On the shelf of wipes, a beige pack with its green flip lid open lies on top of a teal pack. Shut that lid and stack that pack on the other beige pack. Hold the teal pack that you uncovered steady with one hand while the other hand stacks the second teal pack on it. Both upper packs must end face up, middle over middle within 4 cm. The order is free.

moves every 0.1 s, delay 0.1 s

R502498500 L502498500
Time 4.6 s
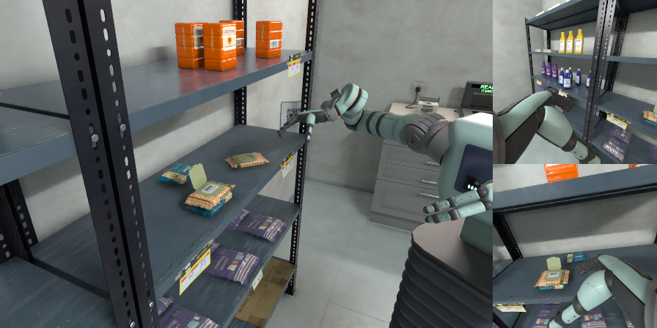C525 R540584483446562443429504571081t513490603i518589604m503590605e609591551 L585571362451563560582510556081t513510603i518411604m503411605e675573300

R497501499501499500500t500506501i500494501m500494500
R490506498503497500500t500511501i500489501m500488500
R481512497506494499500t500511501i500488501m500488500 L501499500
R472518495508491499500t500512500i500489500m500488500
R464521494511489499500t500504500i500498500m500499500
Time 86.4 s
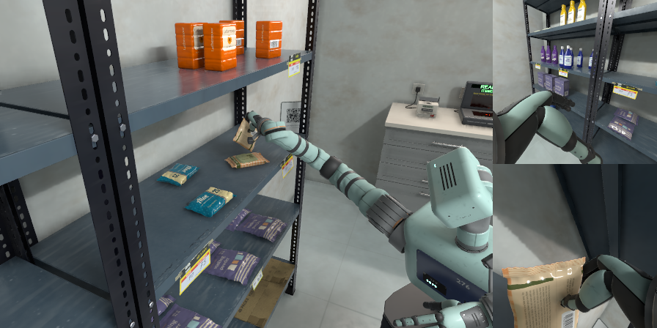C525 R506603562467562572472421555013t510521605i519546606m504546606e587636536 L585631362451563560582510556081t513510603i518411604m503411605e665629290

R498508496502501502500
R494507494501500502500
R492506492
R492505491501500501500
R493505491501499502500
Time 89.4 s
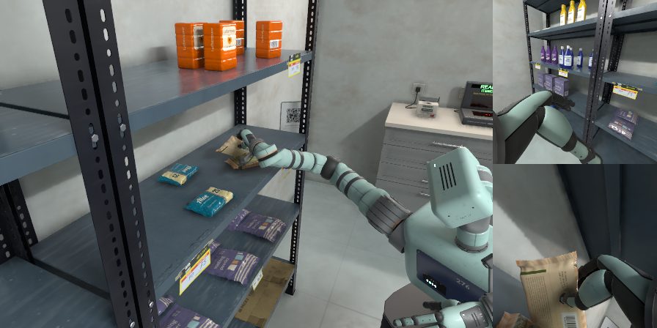C525 R498615551461554574477416549009t514523605i518549607m504540604e586635535 L585631363451564560582510556081t513510603i518411604m503411605e665629290

hold
hold
hold
hold
hold
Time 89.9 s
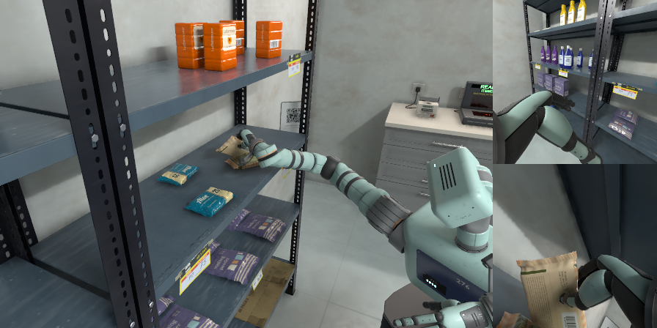C525 R498615551461554574477416549009t514523605i518549607m504540603e586635535 L585631363451564560582510556081t513510603i518411604m503411605e665629290

hold
hold
hold
hold
hold
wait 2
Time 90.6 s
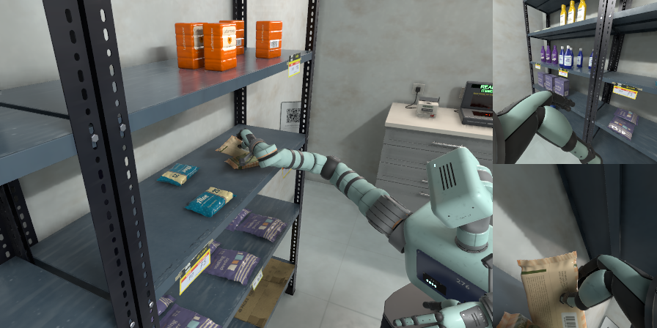C525 R498615551461554574477416549009t514523605i518549607m504540603e586635535 L585631363451564560582510556081t513510603i518411604m503411605e665629290

hold
hold
hold
hold
hold
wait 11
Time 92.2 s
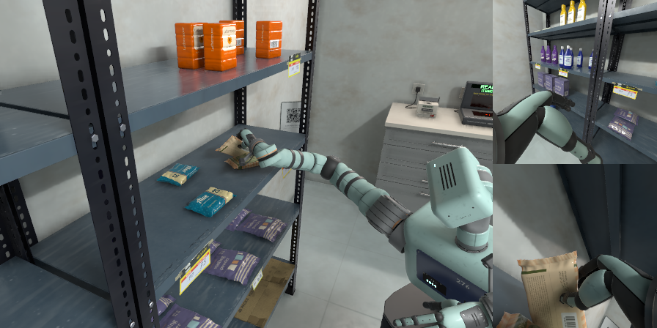C525 R498615551461554574477416549009t514523605i518549607m504540603e586635535 L585631363451564560582510556081t513510603i518411604m503411605e665629290

hold
hold
hold
hold
hold
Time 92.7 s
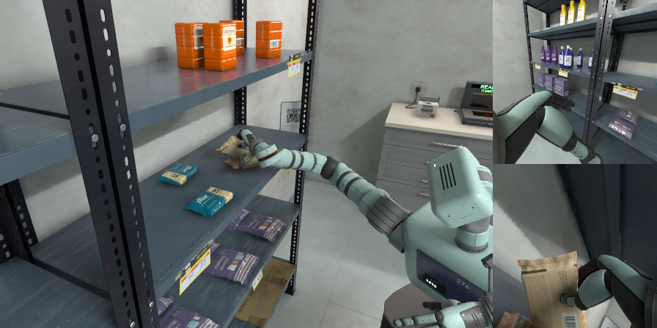C525 R498615551461554574477416550009t514523605i518549607m504540603e586635535 L585631363451564560582510556081t513510603i518411604m503411605e665629290

hold
hold
hold
hold
hold
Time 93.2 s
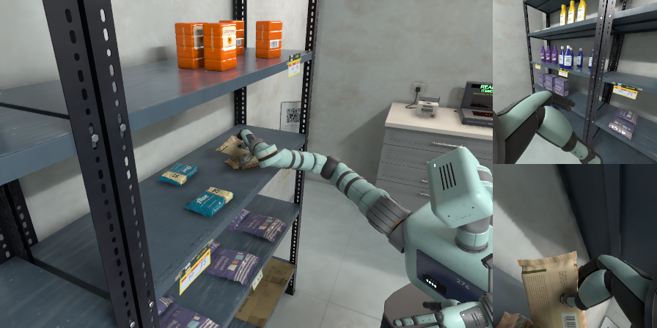C525 R498615551461554574477416550009t514523605i518549607m504540603e586635535 L585631363451564560582510556081t513510603i518411604m503411605e665629290

hold
hold
hold
hold
hold
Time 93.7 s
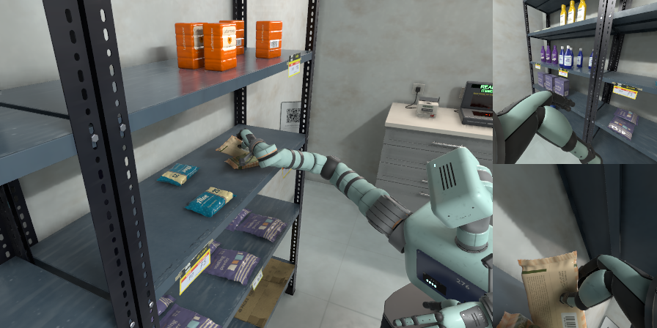C525 R498615551461554574477416550009t514523605i518549607m504540603e586635535 L585631363451564560582510556081t513510603i518411604m503411605e665629290

hold
hold
hold
hold
hold
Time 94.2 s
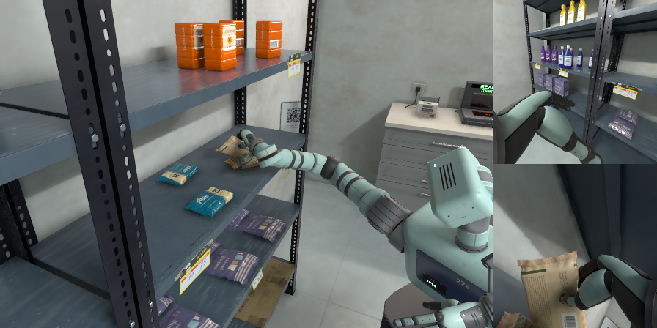C525 R498615551461554574477416550009t514523605i518549607m504540603e586635535 L585631363451564560582510556081t513510603i518411604m503411605e665629290

hold
hold
hold
hold
hold
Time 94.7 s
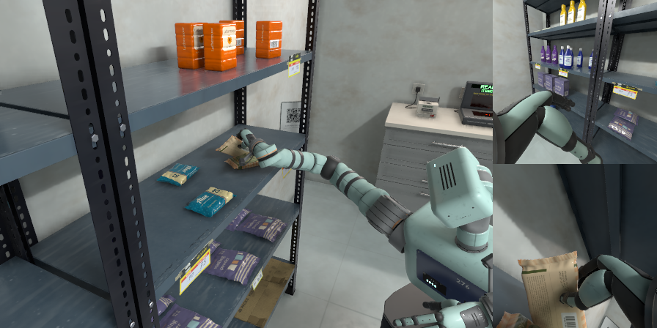C525 R498615551461554574477416550009t514523605i518549607m504540603e586635535 L585631363451564560582510556081t513510603i518411604m503411605e665629290

hold
hold
hold
hold
hold
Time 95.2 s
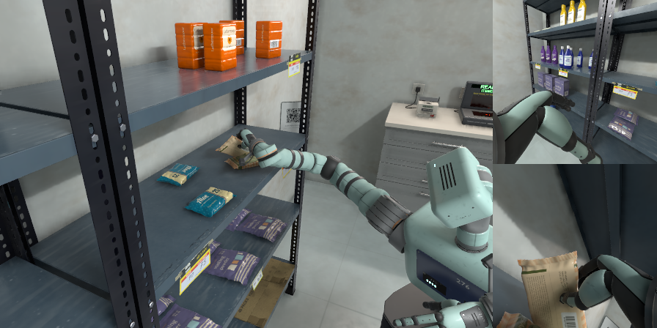C525 R498615551461554574477416549009t514523605i518549607m504540603e586635535 L585631363451564560582510556081t513510603i518411604m503411605e665629290

hold
hold
hold
hold
hold
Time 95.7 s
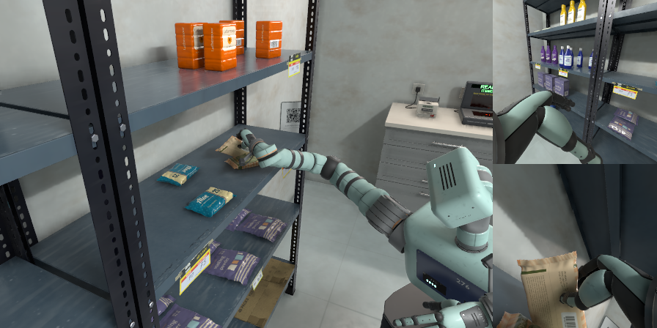C525 R498615551461554574477416550009t514523605i518549607m504540603e586635535 L585631363451564560582510556081t513510603i518411604m503411605e665629290

hold
hold
hold
hold
hold
